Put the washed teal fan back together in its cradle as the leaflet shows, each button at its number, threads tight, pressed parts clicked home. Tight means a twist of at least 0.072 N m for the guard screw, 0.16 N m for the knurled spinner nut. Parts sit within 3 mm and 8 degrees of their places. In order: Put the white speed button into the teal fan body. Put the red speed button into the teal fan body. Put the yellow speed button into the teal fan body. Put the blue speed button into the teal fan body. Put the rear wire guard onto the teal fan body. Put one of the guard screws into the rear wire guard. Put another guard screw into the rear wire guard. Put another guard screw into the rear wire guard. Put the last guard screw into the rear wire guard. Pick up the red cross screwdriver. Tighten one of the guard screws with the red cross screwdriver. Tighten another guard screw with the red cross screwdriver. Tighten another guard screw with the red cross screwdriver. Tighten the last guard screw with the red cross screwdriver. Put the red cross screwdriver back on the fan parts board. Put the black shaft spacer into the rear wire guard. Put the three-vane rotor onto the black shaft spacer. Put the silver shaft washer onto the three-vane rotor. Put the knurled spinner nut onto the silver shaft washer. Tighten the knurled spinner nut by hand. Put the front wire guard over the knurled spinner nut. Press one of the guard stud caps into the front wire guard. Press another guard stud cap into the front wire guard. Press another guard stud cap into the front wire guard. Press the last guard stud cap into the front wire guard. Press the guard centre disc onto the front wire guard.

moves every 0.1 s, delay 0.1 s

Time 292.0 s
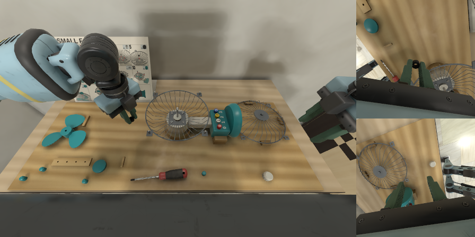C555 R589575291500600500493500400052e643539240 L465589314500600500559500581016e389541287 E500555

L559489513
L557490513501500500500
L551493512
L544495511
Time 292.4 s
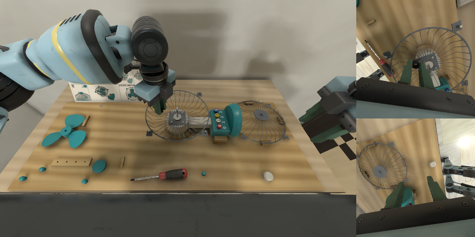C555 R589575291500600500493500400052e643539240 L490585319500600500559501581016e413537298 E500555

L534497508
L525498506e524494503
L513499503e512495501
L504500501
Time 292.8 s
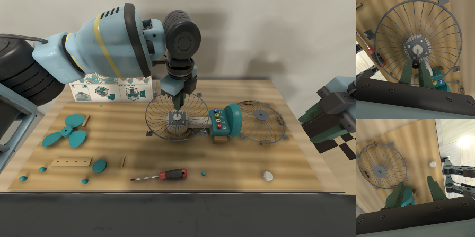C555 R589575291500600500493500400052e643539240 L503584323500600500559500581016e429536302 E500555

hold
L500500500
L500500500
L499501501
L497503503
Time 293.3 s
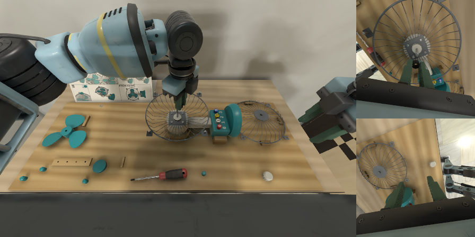C555 R589576291500600500493500400052e643539240 L503584323500600500559500581016e430536302 E500555

L496504503
L496503503
L496503503
L496503503
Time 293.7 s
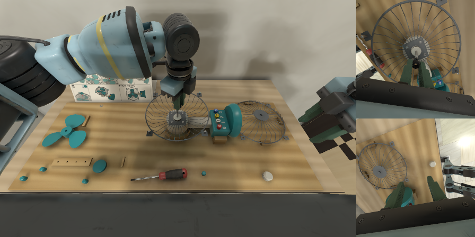C555 R589575291500600500493500400052e643539240 L502585324500600500559500581016e429537302 E500555

L496503503
L498504502
L500506500
L500506500
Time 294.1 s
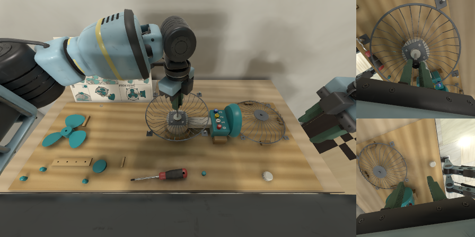C555 R589575291500600500493500400052e643539240 L501587325500600500559500581016e427537302 E500555

L500506500
L500506500
L500506500
L500505500
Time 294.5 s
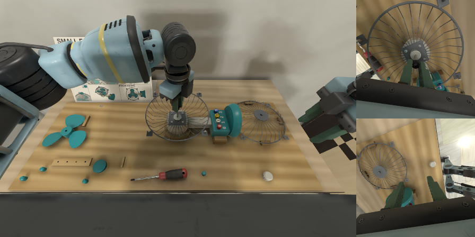C555 R589575291500600500493500400052e643539240 L501590325500600500559500581016e427539302 E500555

L500505500
L500506500
L500506500
L500506500
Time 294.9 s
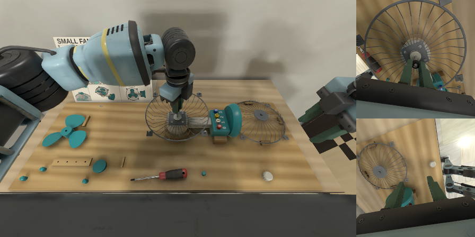C555 R589575291500600500493500400052e643539240 L501592325500600500559500581016e427540302 E500555

L500506500
L500506500
L500505500
L500505500
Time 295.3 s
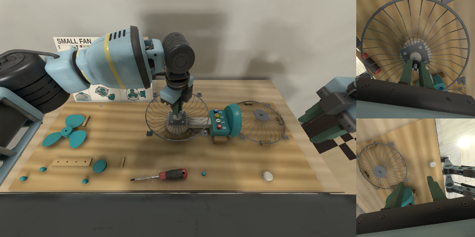C555 R589575291500600500493500400052e643539240 L501595325500600500559500581016e427542302 E500555

L500505500
L500506500
L500506500
L500506500
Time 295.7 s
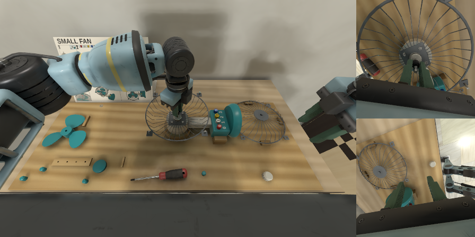C555 R589575291500600500493500400052e643539240 L501596325500600500559500581016e427543302 E500555

L500506500
L500506500
L500506500
L500505500
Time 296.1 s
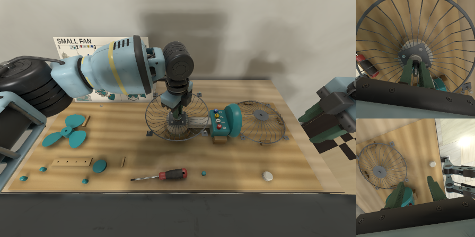C555 R589575291500600500493500400052e643539240 L501599325500600500559500581016e427545301 E500555

L500505500
L500506500
L500506500
hold
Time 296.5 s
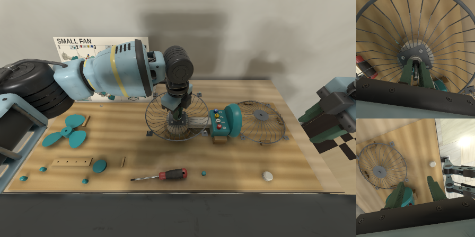C555 R589575291500600500493500400052e643539240 L501602325500600500559500581016e427546301 E500555

L500500500
hold
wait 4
L500500500500500500515
hold
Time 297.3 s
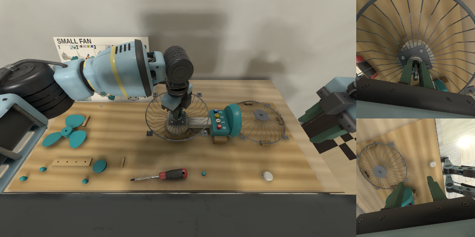C555 R589575291500600500493500400052e643539240 L501602325500600500559500581016e427546301 E500555

hold
hold
hold
hold
L500490500
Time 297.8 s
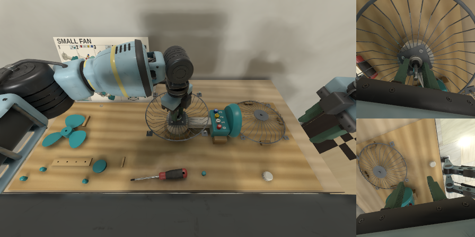C555 R589575291500600500493500400052e643539240 L501602325500600500559500581031e427546301 E500555

L499479500500500500523
L494466500500501500500
L486460499500502500500
L467471497500503500500
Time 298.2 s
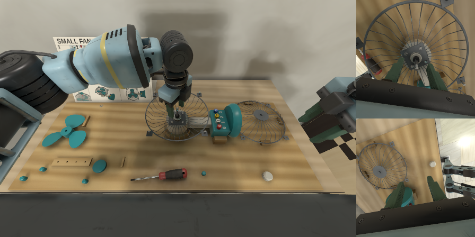C555 R589576291500600500493500400052e643539240 L499591325500600500560500580054e426542301 E500555

L449489496500505500500e453494489
L440501496499506500500e447500484
L439506496499506500500e446503479
L440509495500505500500
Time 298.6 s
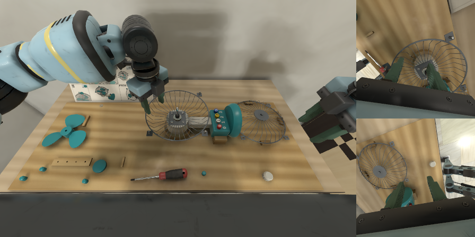C555 R589575291500600500493500400052e643539240 L478586324500600500565500576054e409539297 E500555

L441511495500505500500
L441512495500506500500
L441514496499506500500
L442515496499506501500e462503466
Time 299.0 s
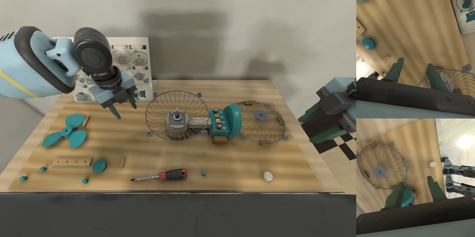C555 R589576291500600500493500400052e643539240 L452591322501600500572499570054e387542286 E500555

L442516496500506501500e465501464
L442516496500505500500
L442516495500505500500
L442516495500505500500
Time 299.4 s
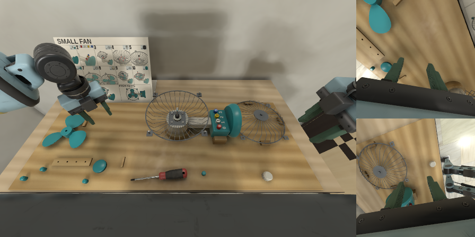C555 R589576291500600500493500400052e643539240 L427598320500600500577500564054e371544270 E500555

L442516496500506500500
L443515496500506500500
L445515496500505500500
L451513496500504500500
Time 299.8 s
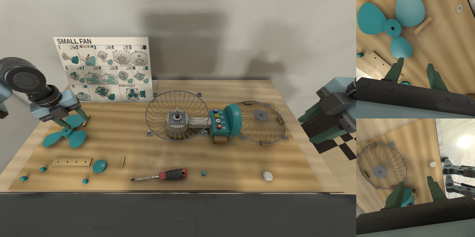C555 R589576291500600500493500400052e643539240 L402605319501600500582500557054e362545255 E500555

L459511497500504501500
L467509498500504501500
L474507499
L486504499501501500500
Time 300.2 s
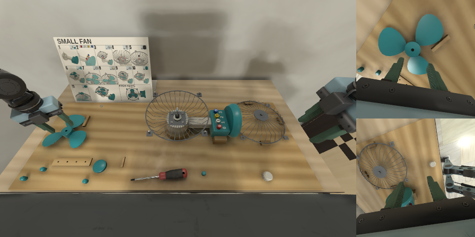C555 R589576291500600500493500400052e643539240 L385610318500600500585500552054e358545247 E500555

hold
L500500500
hold
L500501501
L499506503e501498504
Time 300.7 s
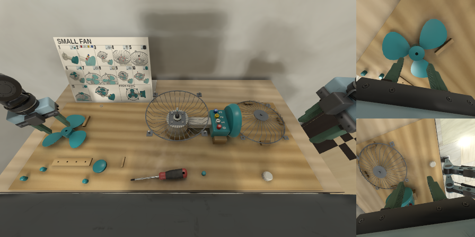C555 R589576291500600500493500400052e643539240 L382610318500600500586500552054e358545245 E500555

L497512505
L497517506
L497520505
L498518503
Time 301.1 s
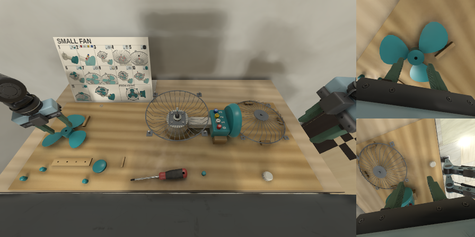C555 R589575291500600500493500400052e643539240 L382615319500600500586500552054e358545247 E500555

L499513502
L500507500
hold
hold
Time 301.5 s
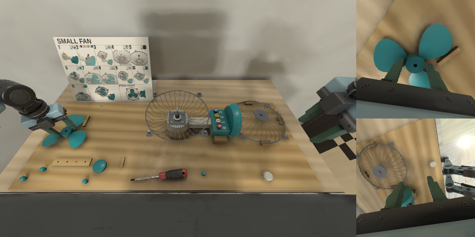C555 R589575291500600500493500400052e643539240 L381620320500600500586500552054e359547248 E500555

hold
L500500500499500500460
L500500500499500500460
L500500501500500500460
L500499500500500500460
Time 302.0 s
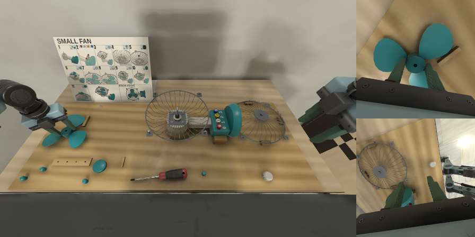C555 R589575291500600500493500400052e643539240 L381621320500600499586500552042e359547249 E500555

L500499500500500500490
L500500500500500500490
L500500500500500500490
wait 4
L500490500
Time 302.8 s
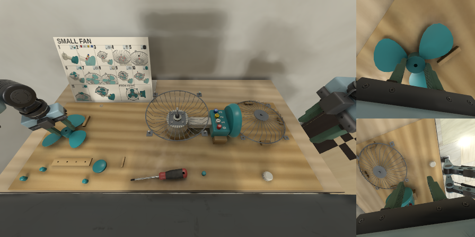C555 R589575291500600500493500400052e643539240 L381620320500600499586500552042e359547249 E500555

L503480500
L516472501
L531470502
L544471503500501500500
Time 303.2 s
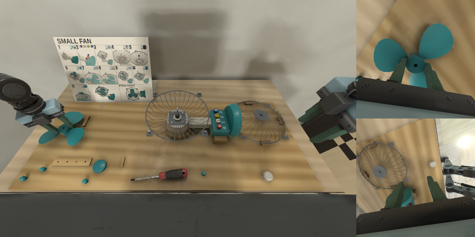C555 R589575291500600500493500400052e643539240 L384613320500600500586500552042e359546248 E500555

L552474503e509494522
L555474503
L555474503
L555476502500501500500
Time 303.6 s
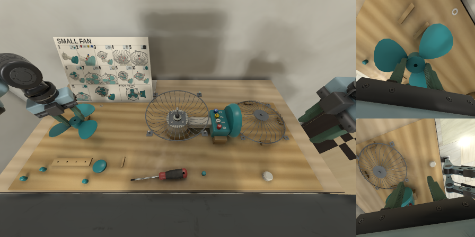C555 R589575291500600500493500400052e643539240 L405601321500600500586500551042e363544257 E500555

L555476503
L555475503e525491535
L554475503e528488535
L555476503e530488534
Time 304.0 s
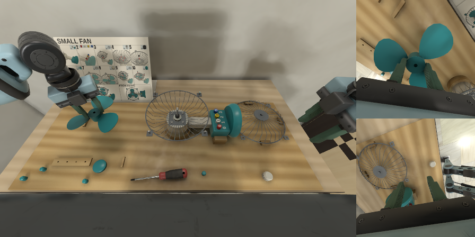C555 R589576291500600500493500400052e643539240 L429591322500600500586500551042e372542271 E500555

L555478503
L557481503500501500500
L558487503
L559493503e545493529
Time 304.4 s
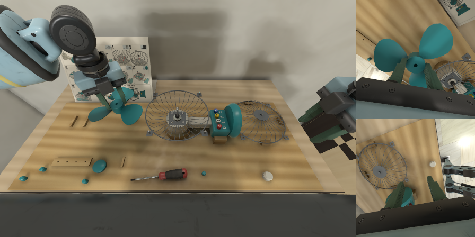C555 R589575291500600500493500400052e643539240 L453581323500600500587500550042e387537285 E500555

L560497504e547495526
L559499504e550495523
L556501503500501500500
L550499503
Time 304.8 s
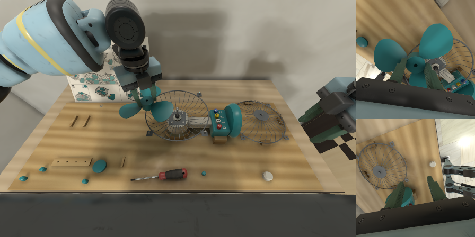C555 R589575291500600500493500400052e643539240 L475579324500600499587501550042e407535297 E500555

L543500502
L534499502
L524500501
L513500500
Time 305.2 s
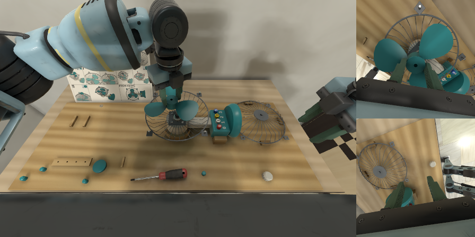C555 R589576291500600500493500400052e643539240 L497579325499600499587501549042e425534301 E500555

L504500500
hold
hold
hold
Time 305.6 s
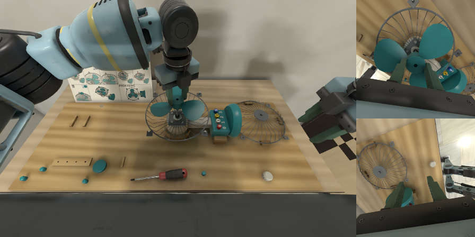C555 R589576291500600500493500400052e643539240 L501579325500600500587500549042e428534301 E500555

hold
L500502500
L500504500
L499505500
L499505500
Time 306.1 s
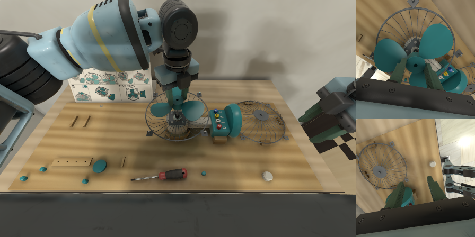C555 R589576291500600500493500400052e643539240 L501580325500600500587500549042e428535302 E500555

L500505500
L501506500
L500506500
L500505500e500498500
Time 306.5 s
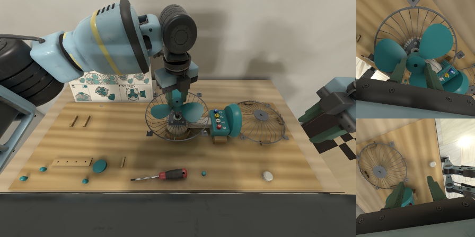C555 R589576291500600500493500400052e643539240 L501582325500600500587500549042e428536302 E500555

L500505500
L500505500
L500506500
L500505500
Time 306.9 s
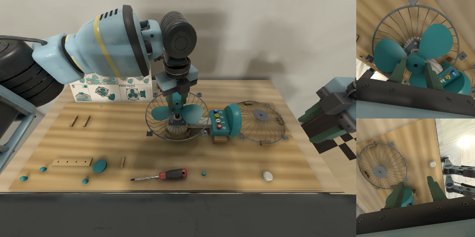C555 R589576291500600500493500400052e643539240 L501585325500600500587500549042e428537302 E500555

L500505500
L500506500
L500506500
L500506500
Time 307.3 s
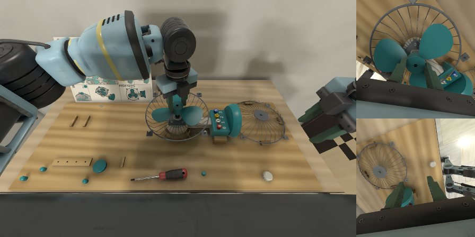C555 R589576291500600500493500400052e643539240 L501587325500600500587500549042e427538302 E500555

L500500500
hold
hold
hold
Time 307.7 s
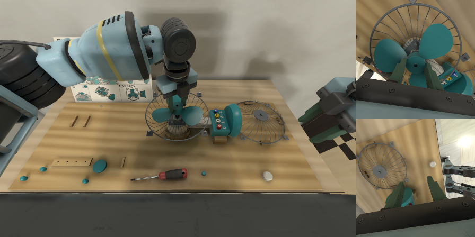C555 R589576291500600500493500400052e643539240 L501587325500600500587500549042e427538302 E500555

hold
hold
hold
L500501500
L500502500
hold
L500503500
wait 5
L500504500
hold
hold
L501503500
L501503499
L500504499
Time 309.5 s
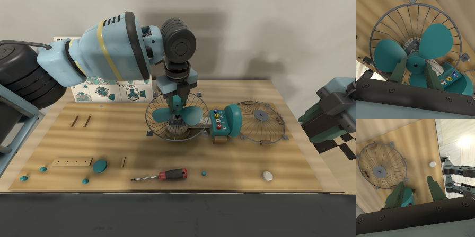C555 R589576291500600500493500400052e643539240 L501588325500600500587500549042e428538302 E500555

L499501500
L499501501
L500502501
L500503500
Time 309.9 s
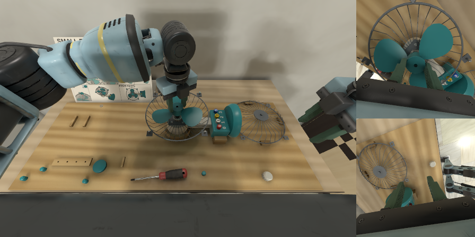C555 R589576291500600500493500400052e643539240 L501589325500600500587500549042e427539302 E500555

L500504500
L500504500
L500504500
L500504500
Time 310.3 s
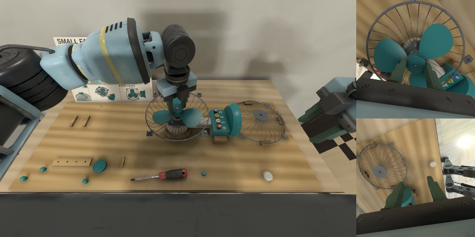C555 R589576291500600500493500400052e643539240 L501590325500600500587500549042e427540302 E500555

L500505500
L500505500
L500504500
L500504500
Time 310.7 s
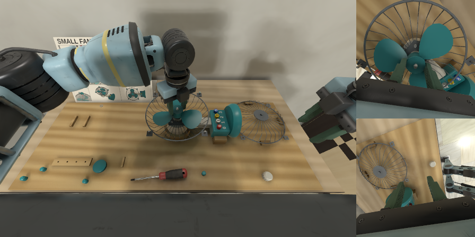C555 R589576291500600500493500400052e643539240 L501593325500600500587500549042e427541302 E500555

L500504500
L500504500
L500504500
L500504500
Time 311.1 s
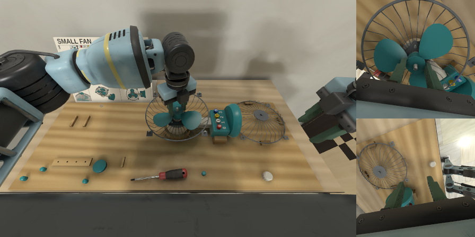C555 R589576291500600500493500400052e643539240 L501594325500600500587500549042e427542302 E500555

L500504500
L500505500
L500506500
hold
L500505500
L500504500
hold
L500500500
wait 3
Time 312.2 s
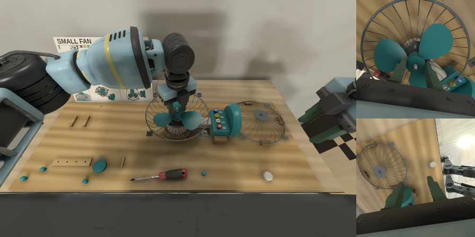C555 R589576291500600500493500400052e643539240 L501594325500600500587500549042e427542302 E500555

hold
L500500500500500500512
hold
hold
hold
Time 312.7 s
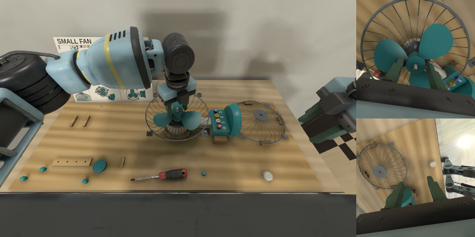C555 R589576291500600500493500400052e643539240 L501595325500600500587500549054e427542302 E500555

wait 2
L500491500
L497481501500500500478
L484477506
L468480511500501500500
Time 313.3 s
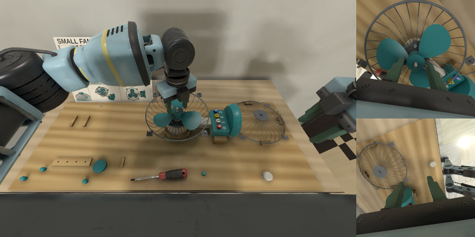C555 R589576291500600500493500400052e643539240 L500591325500600500587500549047e427540302 E500555

L454488515
L447497516500501500500e459497489
L445502517500502500500e459499487
L445505518e461502485
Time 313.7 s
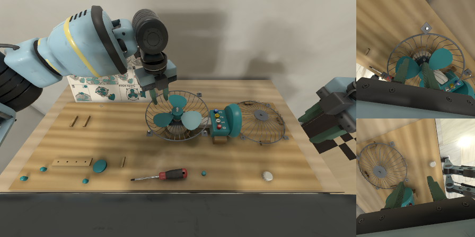C555 R589576291500600500493500400052e643539240 L483585331500600500588500548032e413538299 E500555

L447511517500501500500
L448517517500501500500
L449521516
L449523517500501500500
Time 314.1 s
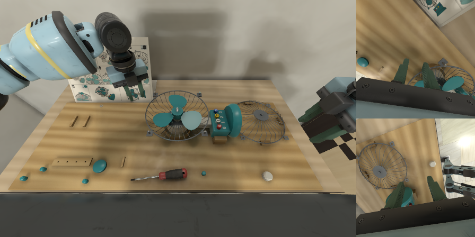C555 R589576291500600500493500400052e643539240 L460589339500600500589500546032e398541293 E500555

L449523517500502500500e479507486
L450524516e482506487
L450523516501501500500e485508489
L449524516e488508491
